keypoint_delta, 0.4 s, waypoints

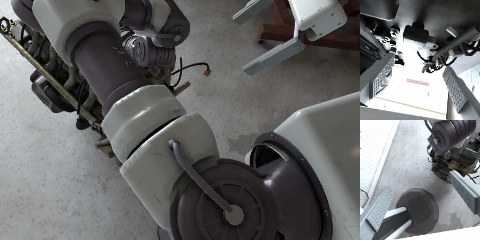R 145 358 302, -62 78 -9, -5 8 100, 104. L -137 644 488, -53 68 51, -69 0 -72, 88. Camera 1416, 8 92 39, 100 -8 0

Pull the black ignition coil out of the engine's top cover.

R500500501 L481579528499498500498498500
